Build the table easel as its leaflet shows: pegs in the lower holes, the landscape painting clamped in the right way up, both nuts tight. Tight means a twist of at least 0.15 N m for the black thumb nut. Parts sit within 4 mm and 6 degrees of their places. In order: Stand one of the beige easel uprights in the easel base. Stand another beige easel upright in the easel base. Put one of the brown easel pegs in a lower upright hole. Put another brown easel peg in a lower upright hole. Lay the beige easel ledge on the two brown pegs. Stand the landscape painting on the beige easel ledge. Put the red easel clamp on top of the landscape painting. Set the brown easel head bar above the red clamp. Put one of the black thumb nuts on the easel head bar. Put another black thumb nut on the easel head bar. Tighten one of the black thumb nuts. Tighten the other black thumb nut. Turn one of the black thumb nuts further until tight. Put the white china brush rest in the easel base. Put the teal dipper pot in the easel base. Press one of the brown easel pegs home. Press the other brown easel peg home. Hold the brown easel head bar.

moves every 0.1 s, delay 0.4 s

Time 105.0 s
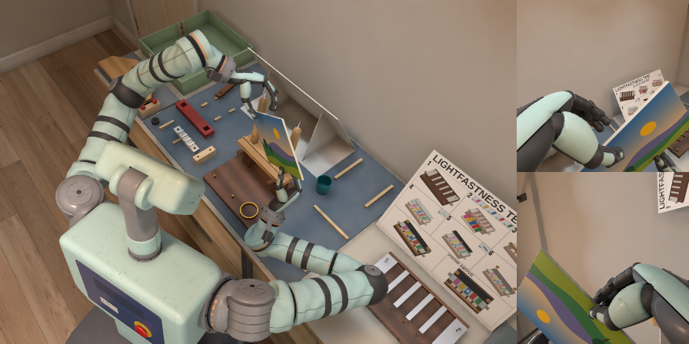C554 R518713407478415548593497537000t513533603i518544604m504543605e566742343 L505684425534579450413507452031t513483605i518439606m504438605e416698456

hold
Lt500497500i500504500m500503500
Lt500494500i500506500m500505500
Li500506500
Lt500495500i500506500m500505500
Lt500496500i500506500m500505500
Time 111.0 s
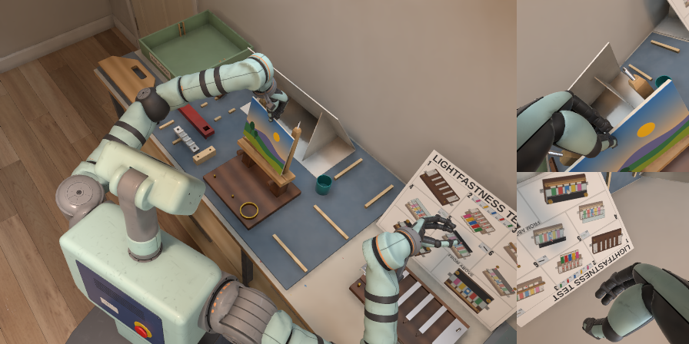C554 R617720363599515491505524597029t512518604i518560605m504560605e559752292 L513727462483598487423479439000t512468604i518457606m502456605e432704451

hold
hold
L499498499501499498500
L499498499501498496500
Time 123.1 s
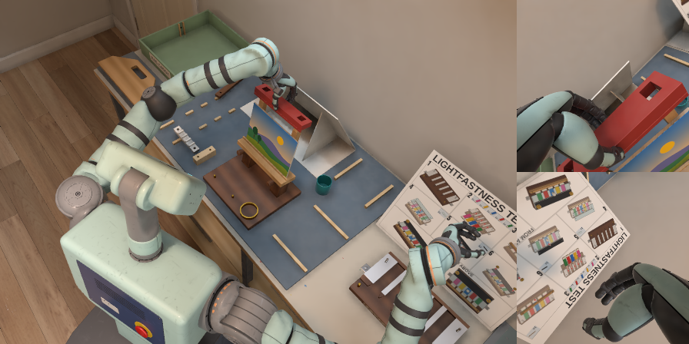C554 R625720359595532497499513599029t512518604i518560605m504560605e561750292 L519720466490599488424485437035t513484605i518436605m504436605e436700448

L496511498
L496509498
L497504498
L498500499
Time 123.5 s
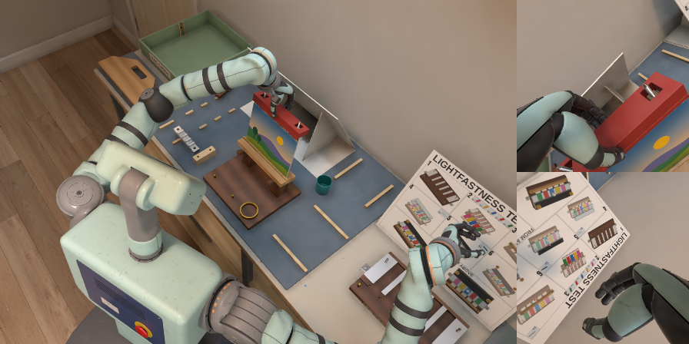C554 R625720359595532497499513599029t512518604i518560605m504560605e561750292 L517726466490599488424485437035t513484605i518436605m504436605e434704450

hold
hold
Lt501491498i499506499m500503499
L498499500t500501500i500501500m500501500
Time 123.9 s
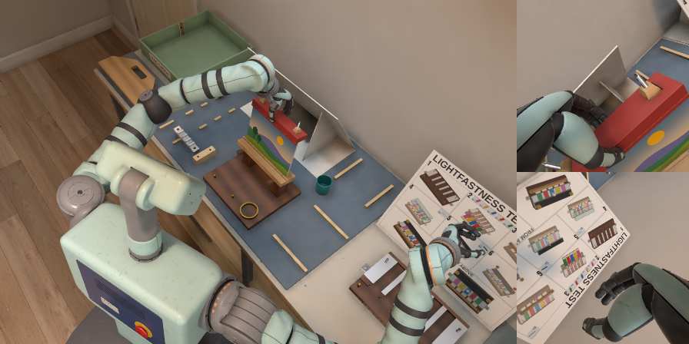C554 R625720359595532497499513599029t512518604i518560605m504560605e561750292 L517729465490599488424485437035t513483604i518436605m504435605e433706451

Li500499500m500499500
Lt500501500i500498500m500498500
Lt500501500i500498500m500497500
L498497499t500502500i500497500m500497500
L499492500t500509500i500492500m500493500
L499486501t500508500i500493500m500495500
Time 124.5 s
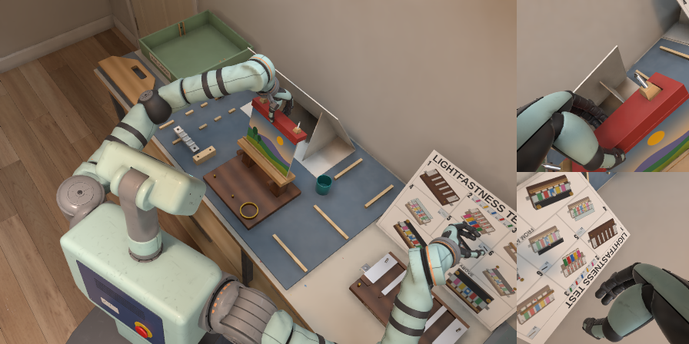C554 R625720359595532497499513599029t512518604i518560605m504560605e561750292 L517729465490599488424485437038t513486604i518435606m504434605e433706451

L496478500i500496500
L490470498502500499500
L472468493505501496500e478491509
L455467488506502494500
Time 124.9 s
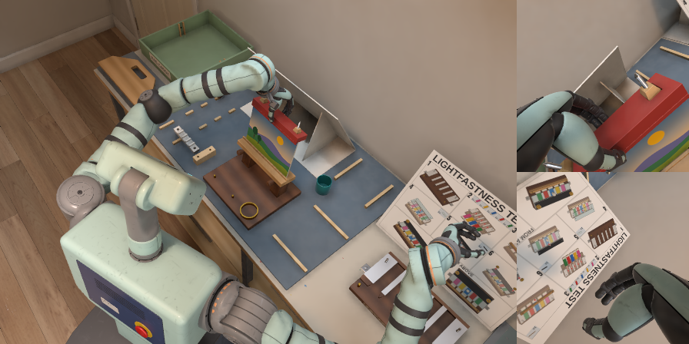C554 R625720359595532497499513599029t512518604i518560605m504560605e561750292 L517727466490599488424485437048t513490605i518429606m504429605e433704451

L451466486506503494500
L458469486506503496500
L476479491
L493492497500500500500
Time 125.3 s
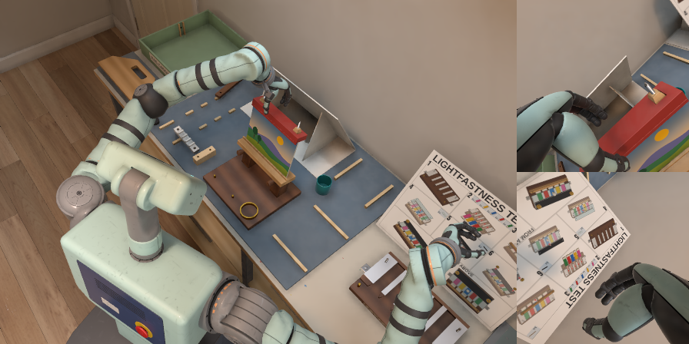C554 R626720359595532497499513599029t512518604i518560605m504560605e560749292 L510715464494600493423491437054t513494604i518427606m504427605e422699454

hold
hold
hold
hold
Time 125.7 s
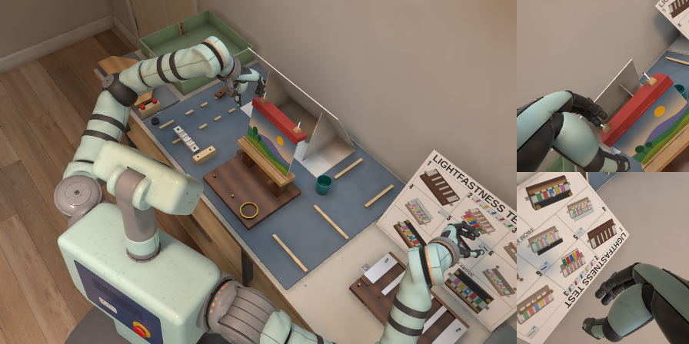C554 R625720359595532497499513599029t512518604i518560605m504560605e560750292 L496705459500600500421500439054t513494604i518427606m504427605e412695456

L496498499
L497498500
hold
hold
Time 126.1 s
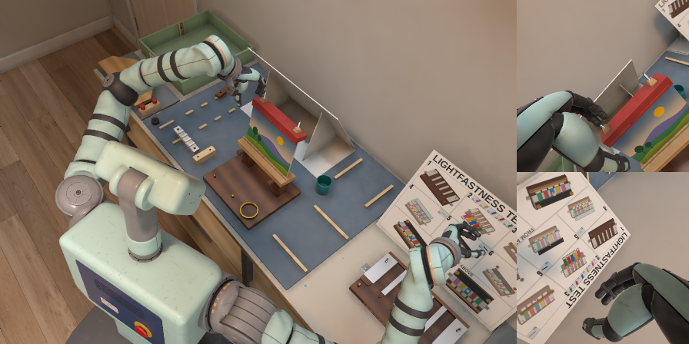C554 R625720359595532497499513599029t512518604i518560605m504560605e560750292 L496705460500600500421499439054t513494604i518427606m504427605e412695456

hold
hold
B501503498
B503510493
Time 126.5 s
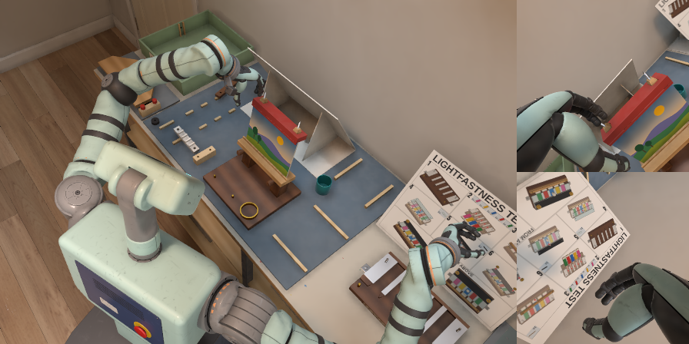C554 R625720359595532497499513599029t512518604i518560605m504560605e560750292 L495705460500600499421499439054t513494604i518427606m504427605e412695456

B507520486
B510531479
B513541473
B516549468
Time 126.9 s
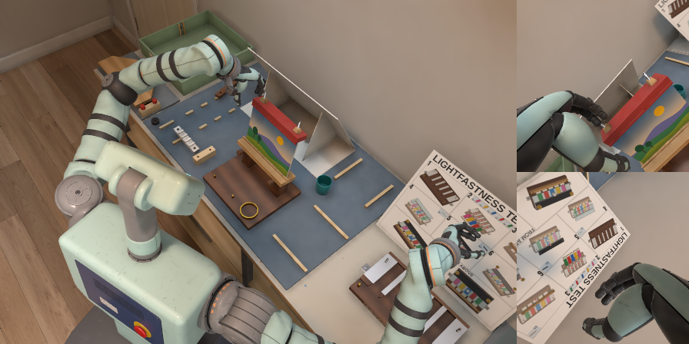C554 R624721358594533496500513599029t512518604i518560605m504560605e558750292 L496704460499600500420499440054t513494604i518427606m504427605e411695458

B519555464
B521559461
L500499499 B521561459
B521560460
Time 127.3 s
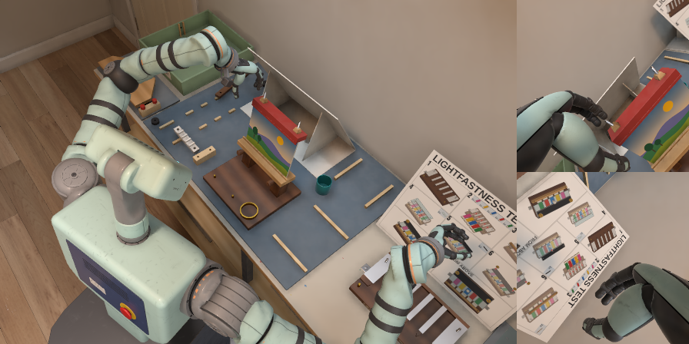C554 R614720358594532489508513599029t512518604i518560605m504560605e543749297 L493705470500600500416499446054t513494604i518427606m504427605e409695474

B520558461
B519555464
B517549468
B514541473
